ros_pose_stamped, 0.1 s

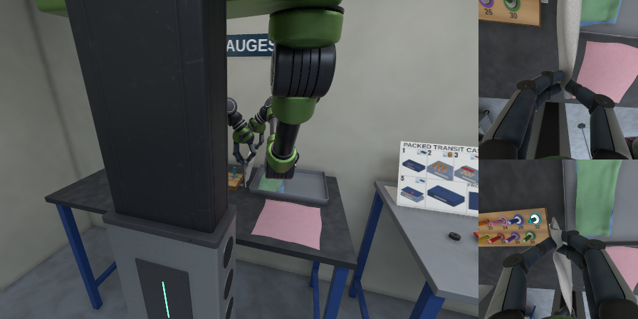R 605 -12 206, 10 12 -99, 1 -99 -12, 0, tips 0 -12 144, 12 3 145, -12 1 145. L 408 -11 207, 6 0 -100, 0 -100 0, 0, tips 0 14 145, 12 1 146, -12 0 146. Base. Camera -449 -245 577, 89 26 -38, 29 -96 1
right_pose: {position: {x: 0.6049, y: -0.0117, z: 0.2062}, orientation: {x: -0.997, y: -0.002, z: -0.052, w: 0.058}}
right_gripper: {position: 0.0000}
right_thumb: {thumb_x: 0.0000, thumb_y: -0.0120, thumb_z: 0.1436}
right_index: {index_x: 0.0115, index_y: 0.0029, index_z: 0.1448}
right_middle: {middle_x: -0.0115, middle_y: 0.0008, middle_z: 0.1451}
left_pose: {position: {x: 0.4084, y: -0.0107, z: 0.2074}, orientation: {x: -1.000, y: -0.001, z: -0.028, w: 0.001}}
left_gripper: {position: 0.0000}
left_thumb: {thumb_x: 0.0000, thumb_y: 0.0143, thumb_z: 0.1445}
left_index: {index_x: 0.0115, index_y: 0.0014, index_z: 0.1461}
left_middle: {middle_x: -0.0115, middle_y: -0.0004, middle_z: 0.1457}
base: {forward: 0.0000, left: 0.0000, turn_left: 0.000}

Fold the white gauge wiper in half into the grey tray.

right_pose: {position: {x: 0.6048, y: -0.0116, z: 0.2061}, orientation: {x: -0.997, y: -0.002, z: -0.051, w: 0.058}}
right_thumb: {thumb_x: 0.0000, thumb_y: -0.0104, thumb_z: 0.1432}
right_index: {index_x: 0.0115, index_y: 0.0021, index_z: 0.1444}
right_middle: {middle_x: -0.0115, middle_y: -0.0006, middle_z: 0.1448}
left_pose: {position: {x: 0.4083, y: -0.0105, z: 0.2074}, orientation: {x: -1.000, y: -0.001, z: -0.028, w: 0.000}}
left_thumb: {thumb_x: 0.0000, thumb_y: 0.0106, thumb_z: 0.1432}
left_index: {index_x: 0.0115, index_y: 0.0053, index_z: 0.1441}
left_middle: {middle_x: -0.0115, middle_y: 0.0024, middle_z: 0.1446}
base: {forward: 0.0098, left: -0.0412, turn_left: 0.000}
